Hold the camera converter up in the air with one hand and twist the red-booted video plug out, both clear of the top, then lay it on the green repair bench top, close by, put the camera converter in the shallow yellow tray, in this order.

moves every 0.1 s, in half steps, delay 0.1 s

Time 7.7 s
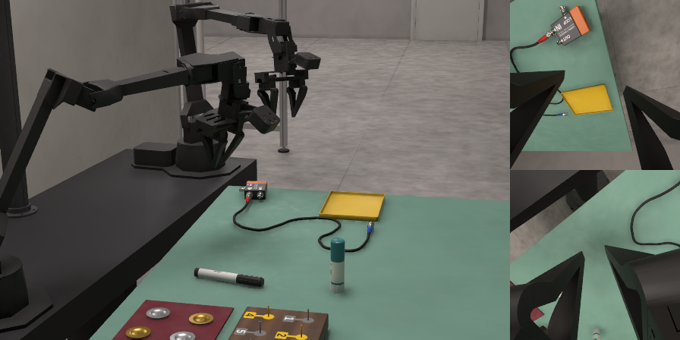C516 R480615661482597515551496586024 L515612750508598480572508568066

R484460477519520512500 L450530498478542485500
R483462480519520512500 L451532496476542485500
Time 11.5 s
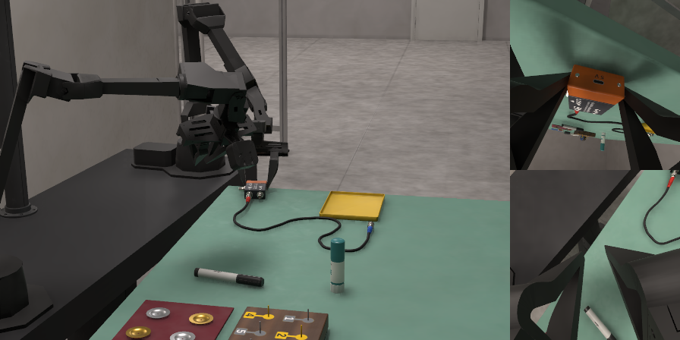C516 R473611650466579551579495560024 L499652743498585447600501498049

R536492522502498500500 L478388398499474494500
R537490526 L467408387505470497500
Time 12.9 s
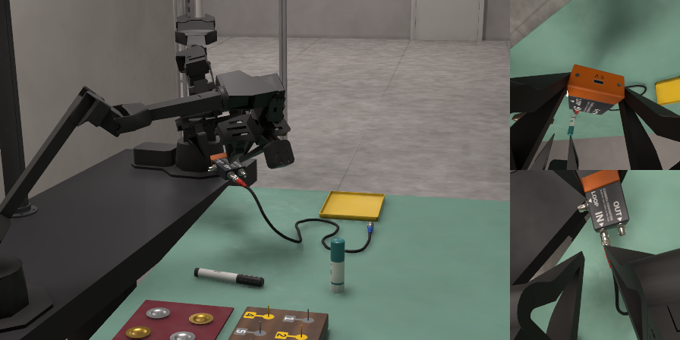C516 R489614663465579550579496561024 L479621682524593473579497561049

hold
hold
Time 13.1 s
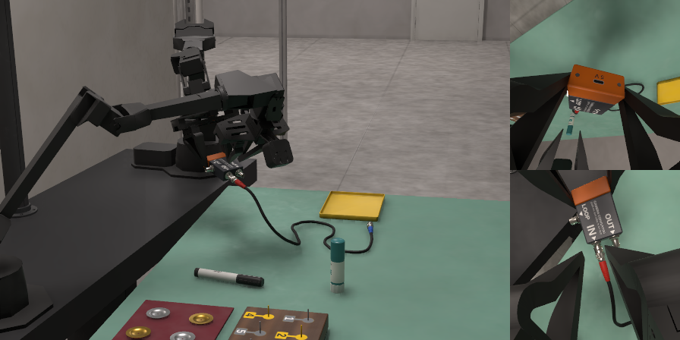C516 R488614664465579550579496561024 L478621680525593474578496563049

hold
hold
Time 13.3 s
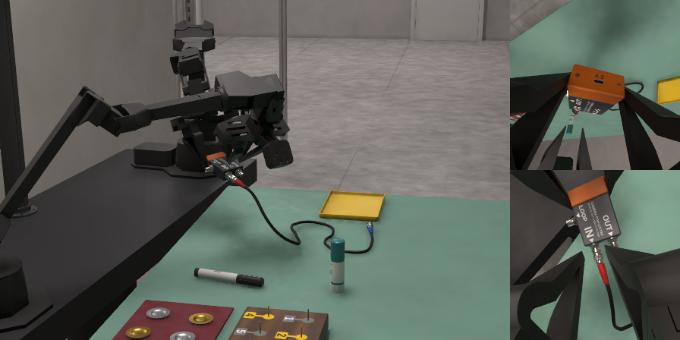C516 R489615664465579550579496561024 L478621680525593474578496563049

R497488503506496492500 L500478494
R495500503507492488500
R495510503509490485500
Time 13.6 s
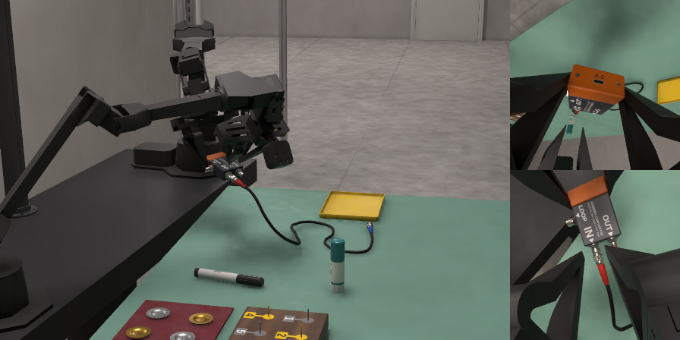C516 R488615664465579550579496561024 L478621680525593474578496563049

R495510505509490485500 L500478494496500499500
R494504508
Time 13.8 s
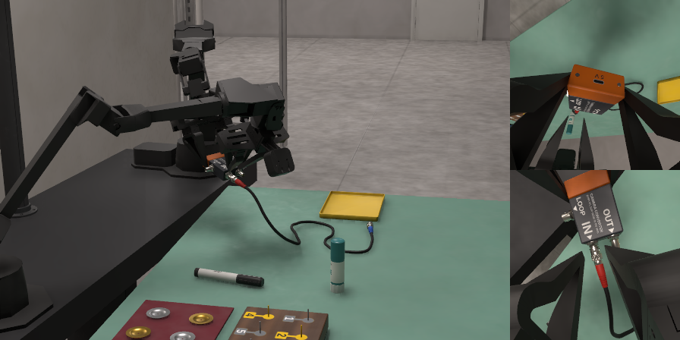C516 R488620664464578551576493564024 L478621680525593474577496563049

R494500510
R494496510
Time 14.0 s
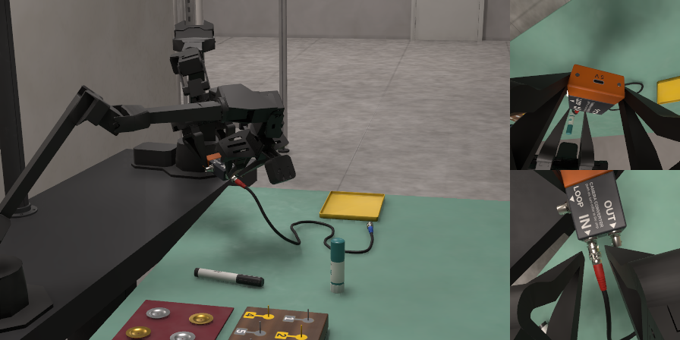C516 R488624664464578551575492565024 L478621680526593475577496563049

R494490510
R496482507
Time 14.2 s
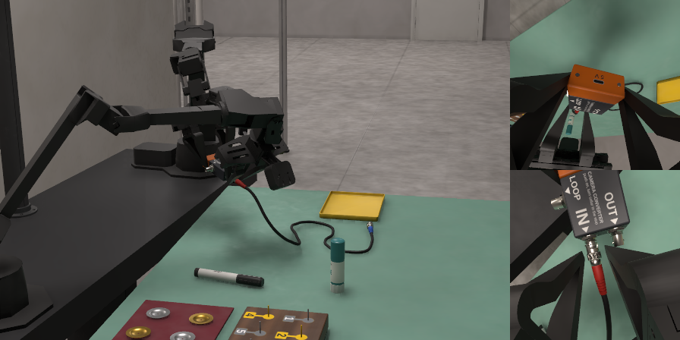C516 R488626665464578551575492565024 L478621680526593475577496563049

hold
hold
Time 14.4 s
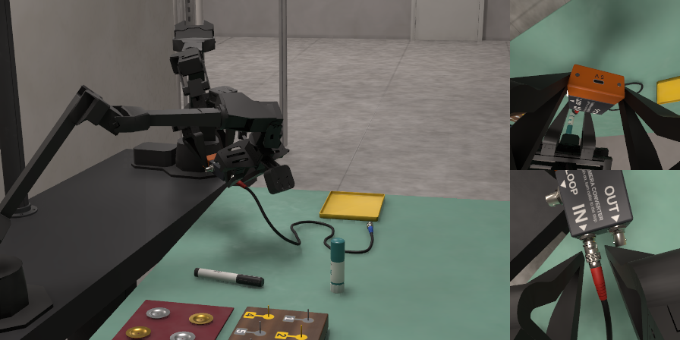C516 R488628665464578551575492565024 L478621680526593475577496563049

hold
R499464502504500491476
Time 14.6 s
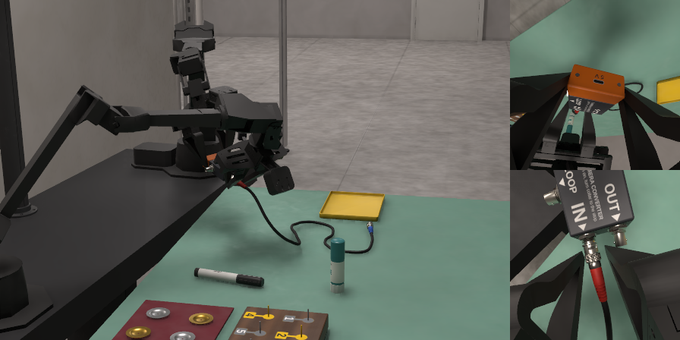C516 R488628665464578551575492565024 L478621680526593475577496563049

hold
hold
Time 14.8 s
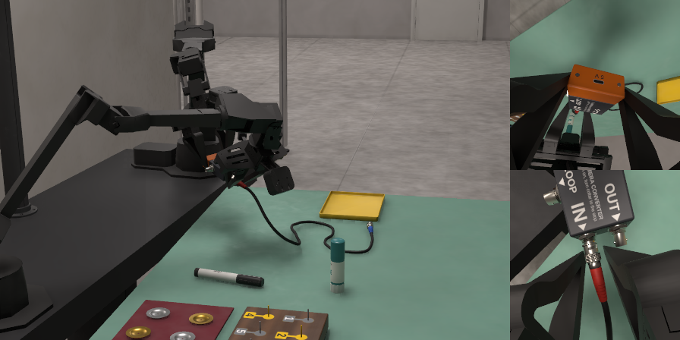C516 R488628665464578551575492565010 L478621680526593475577496563049

hold
R499464504506500490500 L500478494492500500500
R501464504514502482500 L503478497484496510500
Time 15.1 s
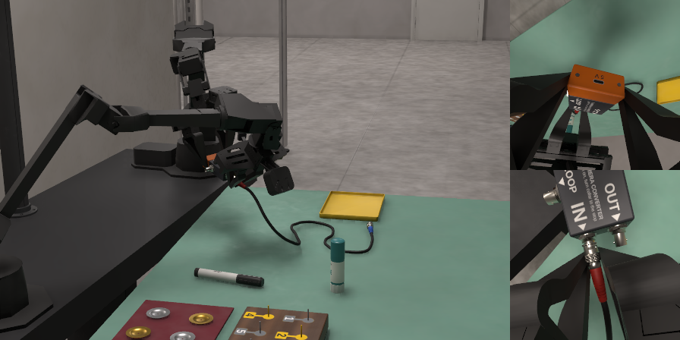C516 R487628665465578551575491565010 L478621680526593475577496563049

R503466505524506471500 L507478502474492521500
R502460510531510461500 L507472504467488531500
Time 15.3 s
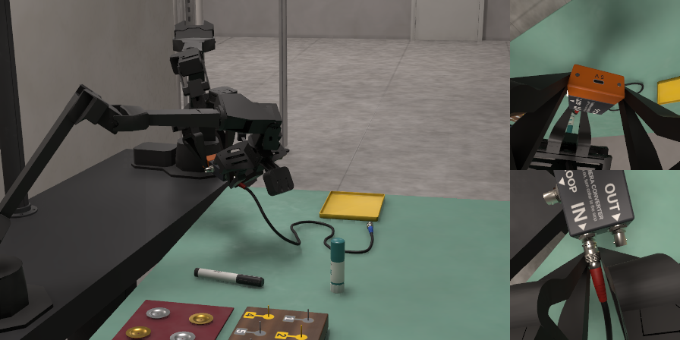C516 R487629665466578553575489565010 L478622679523593473577499564049

R503450512534510456500 L509466504463488534500
R503448512536512456500 L511466501462486536500
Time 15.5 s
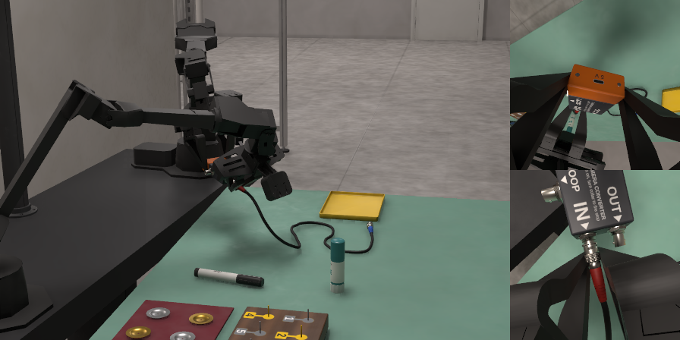C516 R488630665472577558576481562010 L478623680518593469576507565049

R501452514536510456500 L515468502462486536500
R500452516536510456500 L517470502462486536500
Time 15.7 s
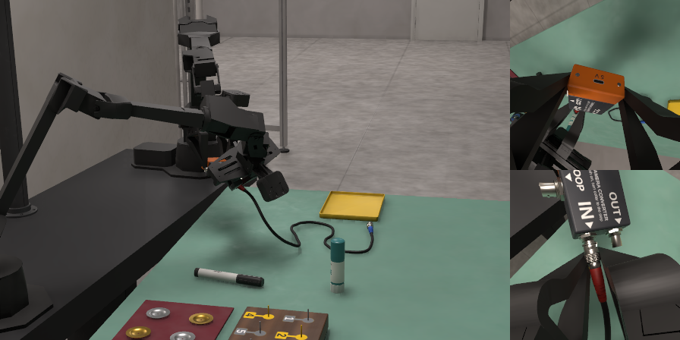C516 R488629666484573566574464557010 L477623680507591460571524566049

R498452517534510456500 L517470502462486536500
R498452517534510456500 L519470501462484536500
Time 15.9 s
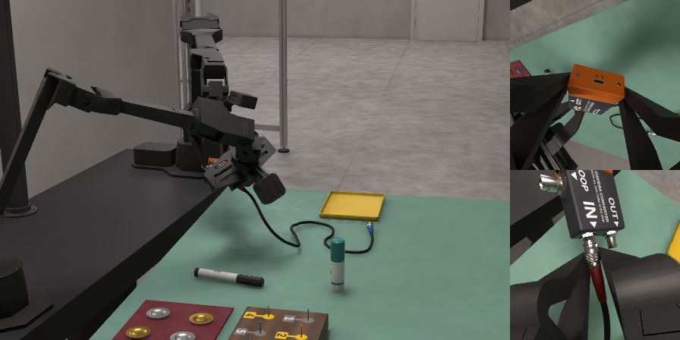C516 R489629666494568573572452551010 L477623680499588452566537565049

R496452517534510456500 L519470501462482536500
R496452517534510456500 L518470499462482536500
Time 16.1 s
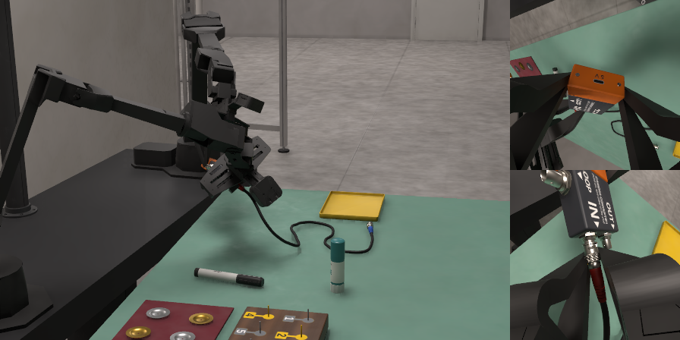C516 R489629666501564577569444546010 L477623680493584447562546564049

R498452515534510456500 L518470499462482536500
R498452515534510456500 L520470499464480536500
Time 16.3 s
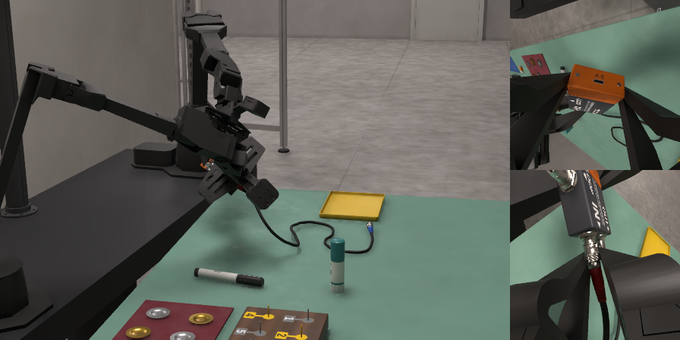C516 R489628666512555583562431538010 L477624680484577438553560560049

R496454516535510458500 L520472499464480538500
R496466516534510463500 L520480499467480539500
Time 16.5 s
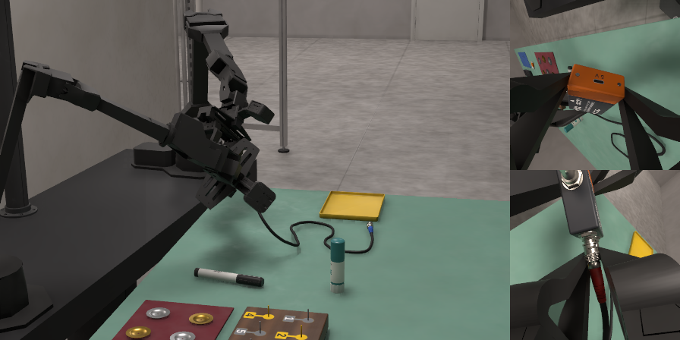C516 R490628666520547586554421530010 L476624680479570431545569557049

R494476516535510466500 L520488499469478541500
R494476518535510466500 L518492498470478543500
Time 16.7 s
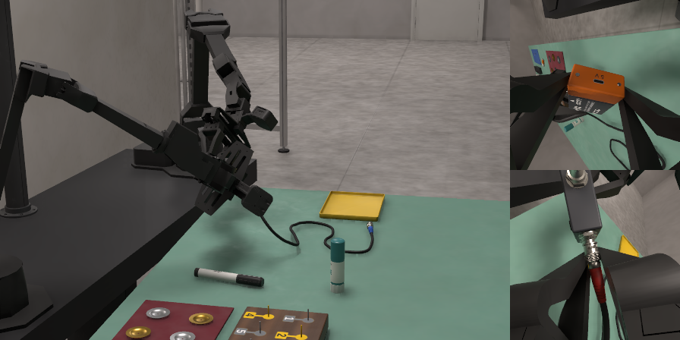C516 R490627667526537589546414522010 L476625680474561426536578552049

R492478518535508466500 L516496496472478544500
R492482518535508466500 L516498496472480544500
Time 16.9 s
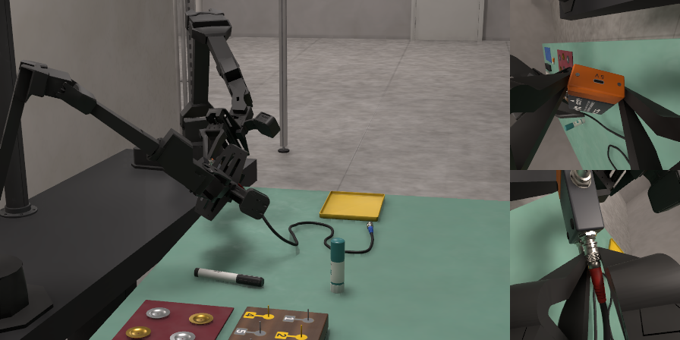C516 R490626667531529590539409516010 L476625680471555421528583548049

R490480519535508466500 L516496496472480544500
R490478519535508466500 L516492496470480545500
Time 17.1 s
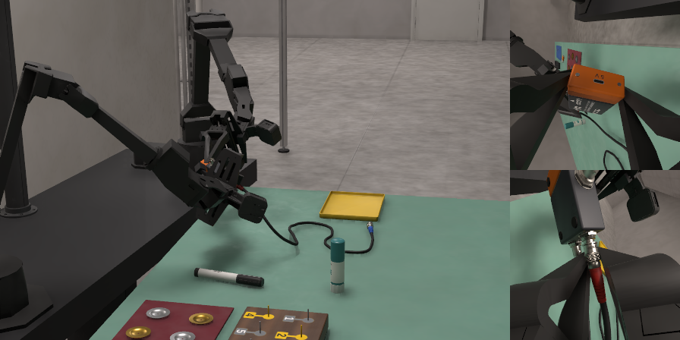C516 R490626667537516591528404505010 L475625679468543415515590540049

R492478517533508467500 L513490495470482543500
R500480506527508475500 L507490496477486533500
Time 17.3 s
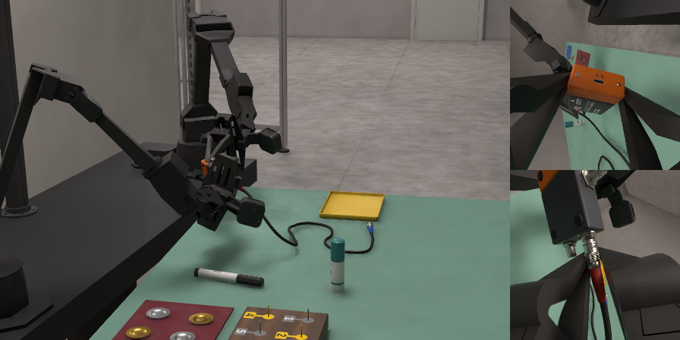C516 R491626667541507591521402498010 L475625679467535412506593535049

R510482491520510483500 L499490496485492522500
R518482481514510490500 L491488498489498513500
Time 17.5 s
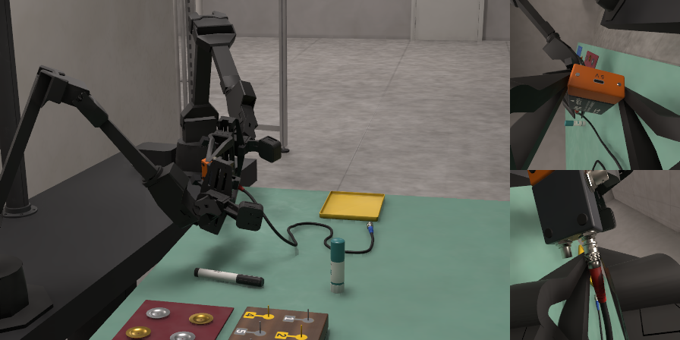C516 R491625667544495590511401489010 L474625679467524409494596527049

R525482469513512493500 L482490501492502508500
R533482461510514491500 L474490502491504506500
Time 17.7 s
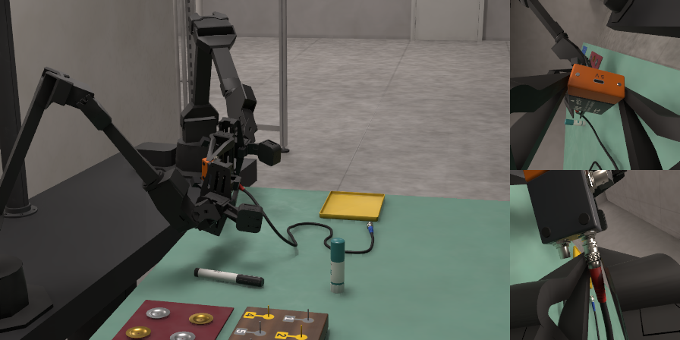C516 R492625666545492589509401486010 L474625679467521408491596525049

R540480453510516491500 L468490504493506506500
R537480458 L468490504
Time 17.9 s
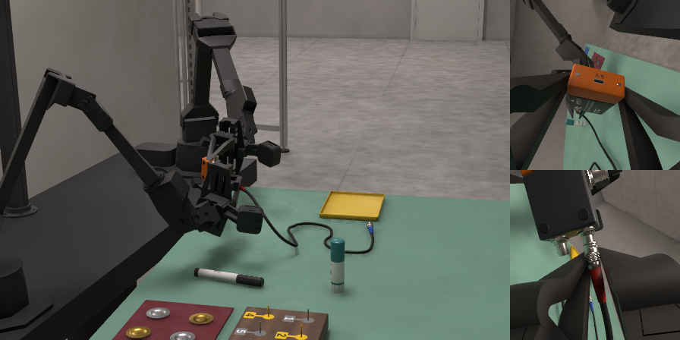C516 R492625665546490588508402484010 L474625679467519408490597524049

hold
R511482495 L494486500
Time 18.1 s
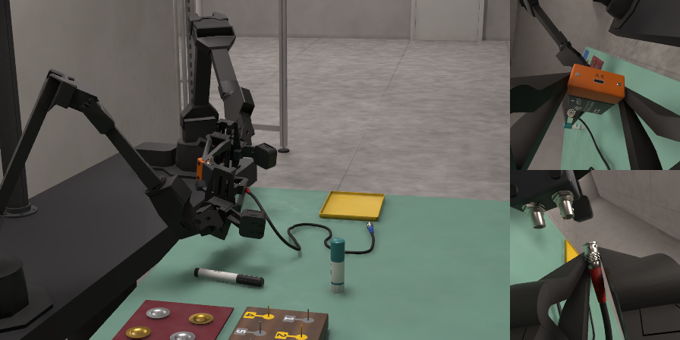C516 R496624660551488585507402482010 L470626679465519408488596524049

R506482499502502493500
hold
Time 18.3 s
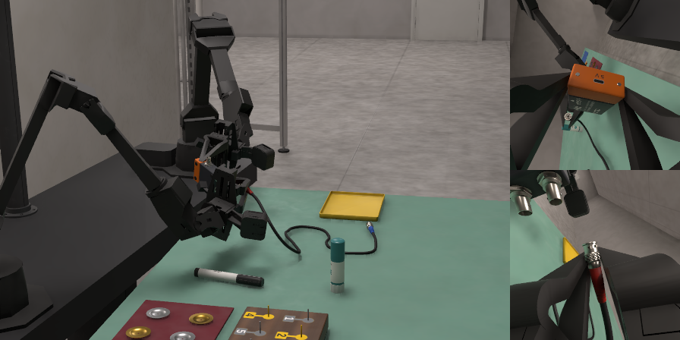C516 R496624660551488585507402482010 L470626680464519408488596524049

R506482499
hold
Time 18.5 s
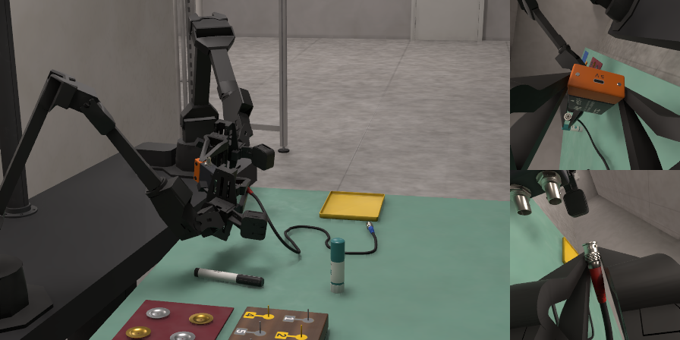C516 R496624660552487585506402482010 L470626680465519408488596524049

R504482501501500496500 L500484502495500497500
R505472503495498505500 L516484523503502487500
R506464507485494516500 L537482542510504475500
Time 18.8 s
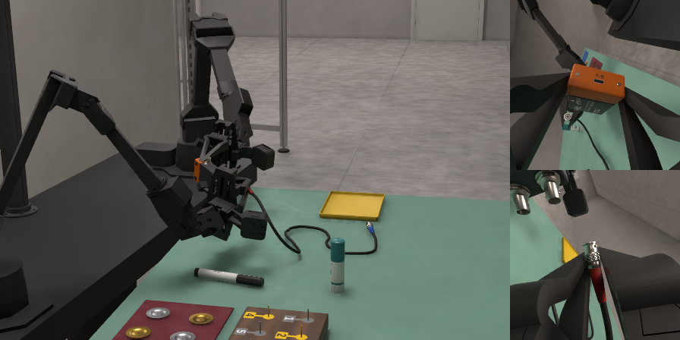C516 R496624660552488585506402482010 L470626680464519409489596525049

R504458517479494524500 L567468551514506464500
R505458528473494523500 L590454547512508456500
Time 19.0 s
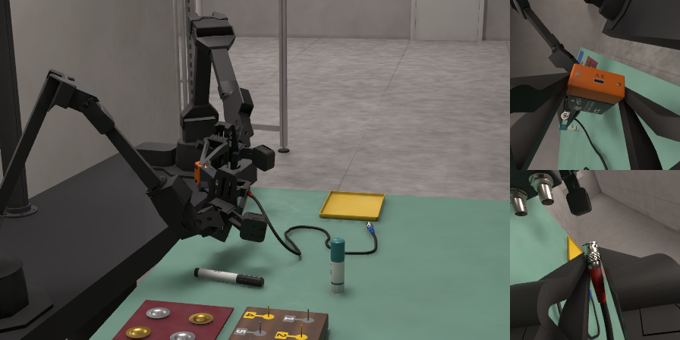C516 R496626661550496586516402486010 L472628683464527411495595531049

R502472543471494526500 L598458543511512454500
R500482558472494528500 L599462539511514454500
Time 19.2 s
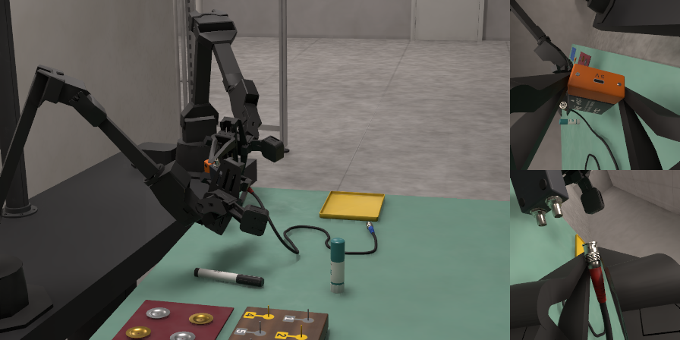C516 R497625662549508587527404494010 L479628688465536413505593537049

R501494568472496528500 L597466540513516453500
R502504572472498528500 L597470540513516453500
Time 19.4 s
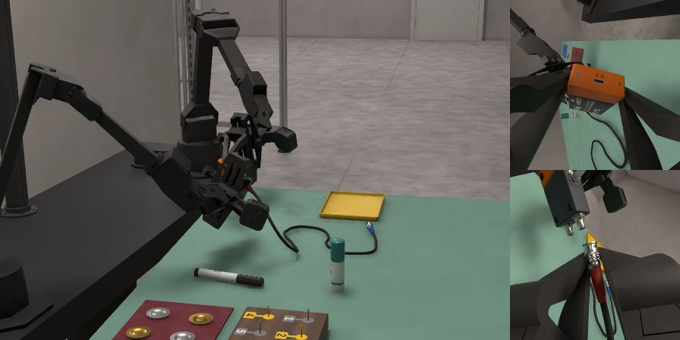C516 R496627667546521586538408502010 L487628691466545417517589541049

R502508574472500530500 L596480538515516453500
R500510574470500530500 L598492535517516452500
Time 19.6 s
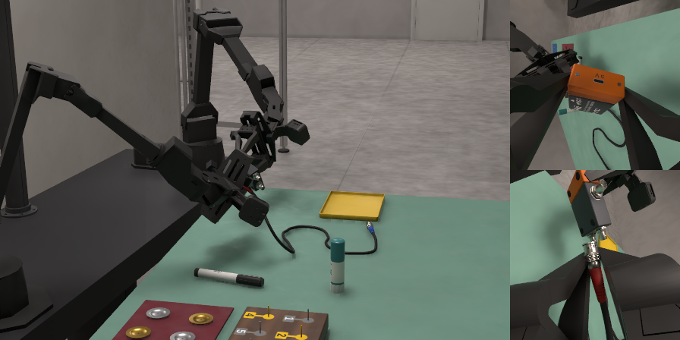C516 R496630672543533584548413509010 L495629695468553422528584546049

R502516574471502532500 L599496535517516454500
R502518572471502532500 L599498533517516454500
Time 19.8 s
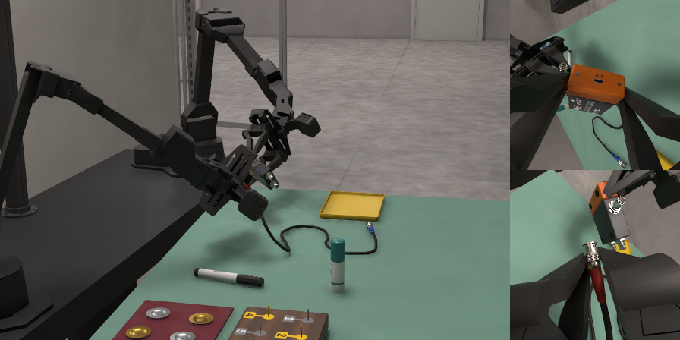C516 R495632678539544581559420515010 L502629698472561426540577549049

R502518572471502532500 L601500534515516455500
R501518570472502530500 L601498534515516453500
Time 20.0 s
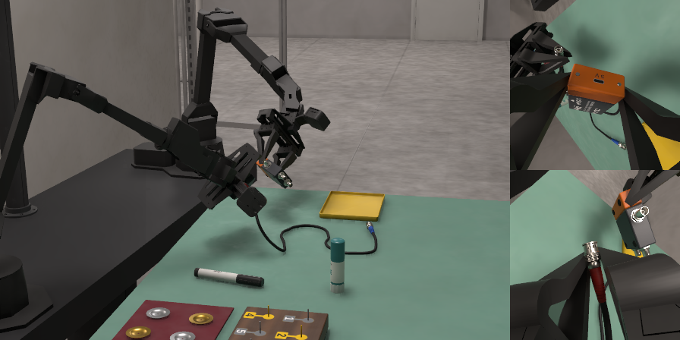C516 R495635684534554577569430519010 L510631701476569431551569551049

R501518568472502530500 L603500532513516451500
R500520566475502531500 L602500530513514451500
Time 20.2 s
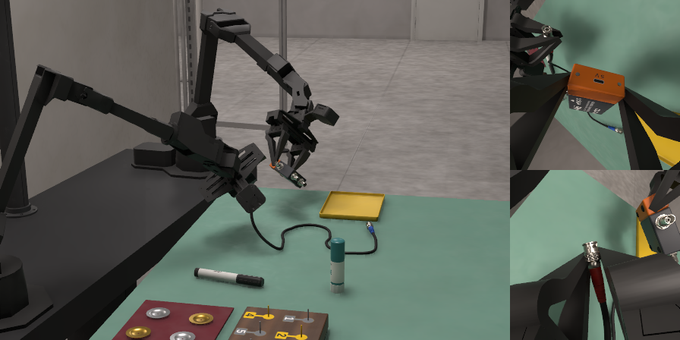C516 R495638689529563572577440522010 L517632705482575436562559552049

R500522564475504533500 L604502527511514452500
R501526560477506533500 L604502527511512452500
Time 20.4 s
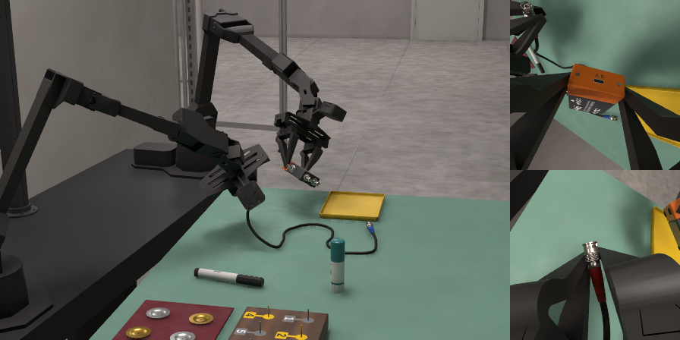C516 R494640693524569568582448524010 L523633707487578439569551551049

R502528555477510533500 L604504527510512450500
R501530553481510532500 L604506529510512450500
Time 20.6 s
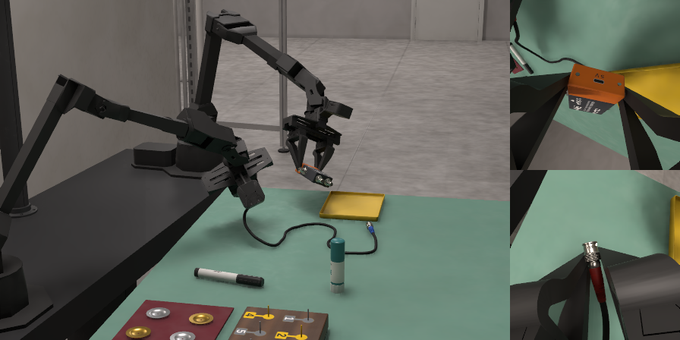C516 R494645699515578561589463525010 L532636710496583444578537550049

R502530547485508524500 L599516531509512452500
R502530539493504514500 L591528533509512454500
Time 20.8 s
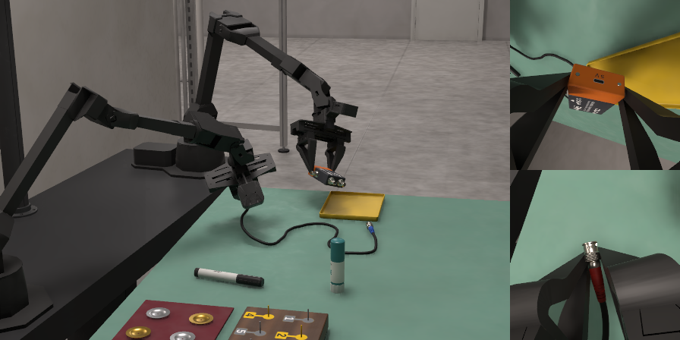C516 R494649703509582556594474523010 L540638713505584447584525548049

R503528528497500505500 L577534528508510457500
R502524518 L559536520507508461500
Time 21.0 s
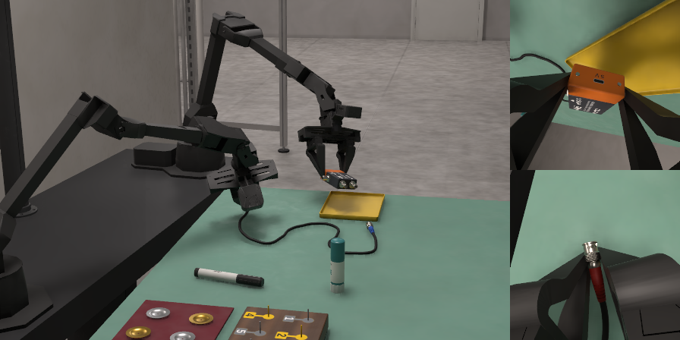C516 R493652705506584554595479522010 L545640715511585448588516545049

R503510512 L537524509
L521508501500502484500
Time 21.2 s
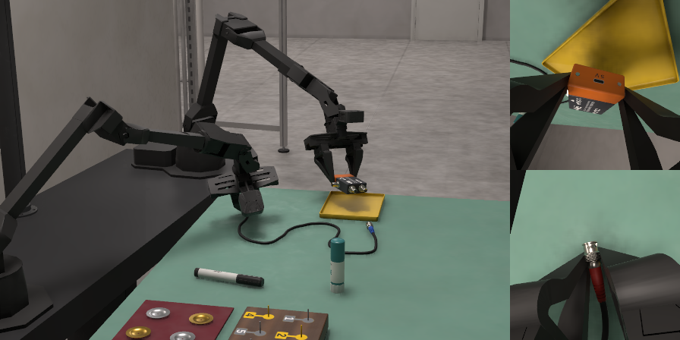C516 R493655706505585553595480523010 L551645718521584451590503543049

R502502508 L510496499
hold
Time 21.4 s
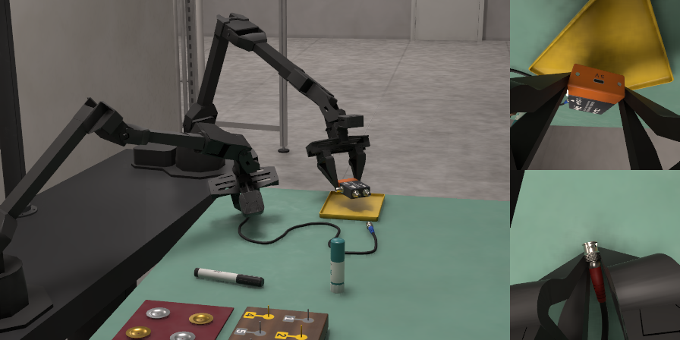C516 R494655706506584554595479522010 L552646718523584451591500542049

R500502506500498498520
hold
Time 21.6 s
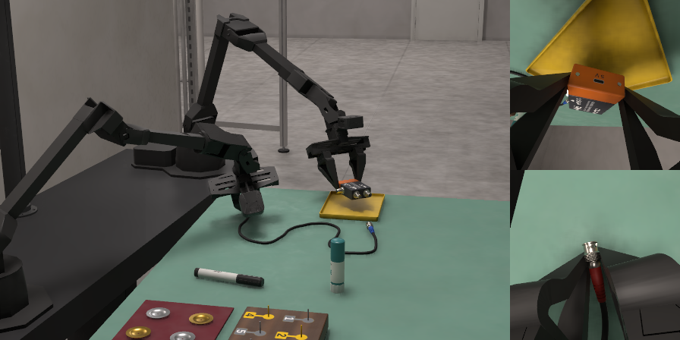C516 R494655706506584554595479522010 L552647718524584451591499542049

hold
hold
hold
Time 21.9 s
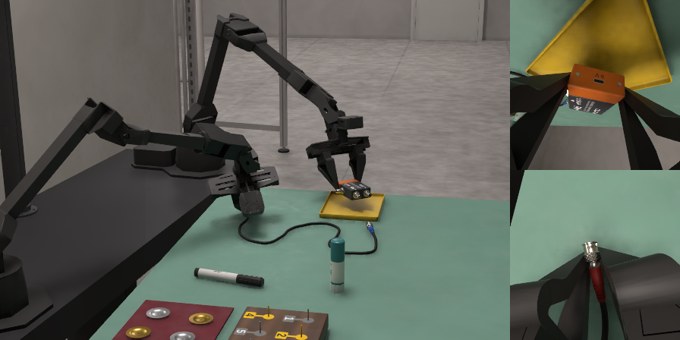C516 R494655706506584554595479522010 L552647718524584451591499542049

hold
R495504505500498500500
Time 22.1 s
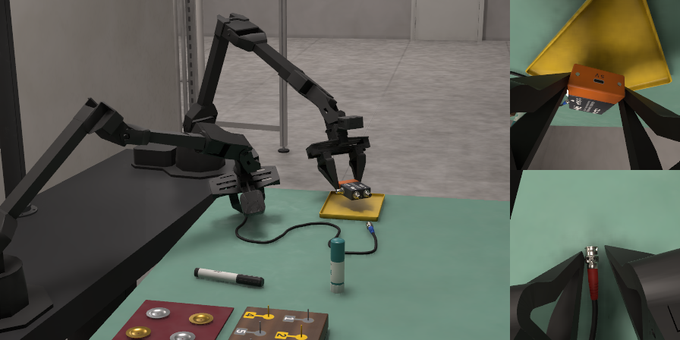C516 R495655706507584554595479522029 L552647718524584451591499542049

hold
R493500504
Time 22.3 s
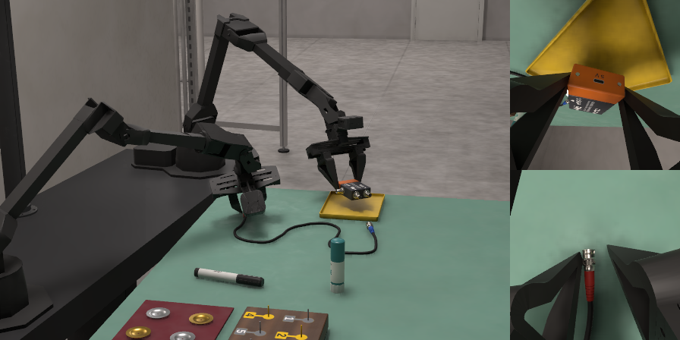C516 R495655706507584554595479521029 L552647718524584451591499542049

R492468492500498498500
R490432476501498498500 L505488495
R483402459 L502502493
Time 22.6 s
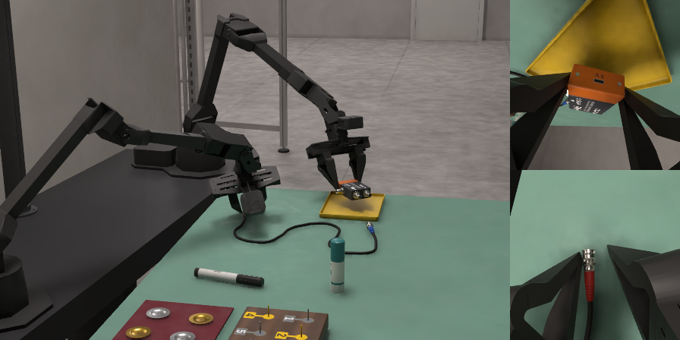C516 R494655706506584554595479522029 L552647718524584451591499542049

R485374450 L499518490
R489360449 L498526490497500497500
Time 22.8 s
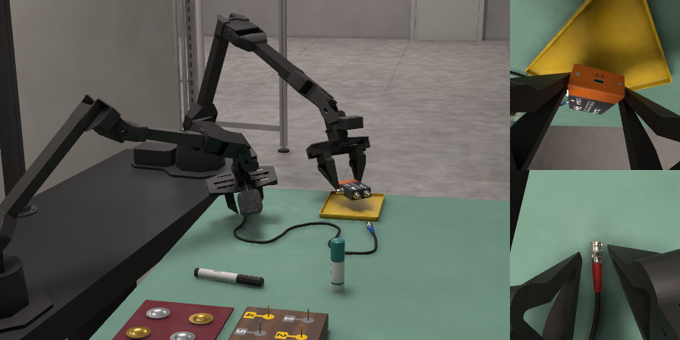C516 R492651702504585552596481523030 L553647718524584451591499543049

R488366452 L498526490
R483384459 L500518492
